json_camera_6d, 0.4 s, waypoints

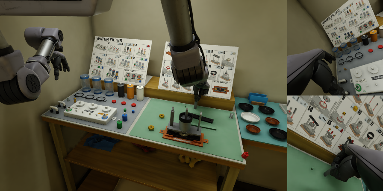R 302 18 1043, -1 88 47, 48 -41 78, 6, tips 15 38 124, 22 59 126, 5 58 125, -11 40 60, -27 38 55. L -411 -111 917, -1 88 47, -3 47 -88, 96, tips 15 12 123, 26 -105 124, 5 -106 125, -16 -106 122, -40 -102 103. Base. Camera 569, 1 -88 -47
{"right": {"position": [0.302, 0.018, 1.043], "rotation": [-0.878, -0.229, 0.419, 0.478, -0.406, 0.779], "gripper": 0.006, "thumb": [0.015, 0.038, 0.124], "index": [0.022, 0.059, 0.126], "middle": [0.005, 0.058, 0.125], "ring": [-0.011, 0.040, 0.060], "little": [-0.027, 0.038, 0.055]}, "left": {"position": [-0.411, -0.111, 0.917], "rotation": [1.000, 0.019, -0.020, -0.026, 0.467, -0.884], "gripper": 0.096, "thumb": [0.015, 0.012, 0.123], "index": [0.026, -0.105, 0.124], "middle": [0.005, -0.106, 0.125], "ring": [-0.016, -0.106, 0.122], "little": [-0.040, -0.102, 0.103]}, "base": [0.000, 0.000, 0.000]}

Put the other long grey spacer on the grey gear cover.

{"right": {"position": [0.301, -0.005, 1.025], "rotation": [-0.876, -0.231, 0.423, 0.482, -0.405, 0.777], "gripper": 0.000, "thumb": [0.018, 0.058, 0.115], "index": [0.021, 0.047, 0.121], "middle": [0.005, 0.048, 0.120], "ring": [-0.011, 0.041, 0.057], "little": [-0.027, 0.039, 0.052]}, "left": {"position": [-0.411, -0.111, 0.917], "rotation": [1.000, 0.019, -0.020, -0.026, 0.467, -0.884], "gripper": 0.096, "thumb": [0.015, 0.012, 0.123], "index": [0.026, -0.105, 0.124], "middle": [0.005, -0.106, 0.125], "ring": [-0.016, -0.106, 0.122], "little": [-0.040, -0.102, 0.103]}, "base": [0.000, 0.000, 0.000]}
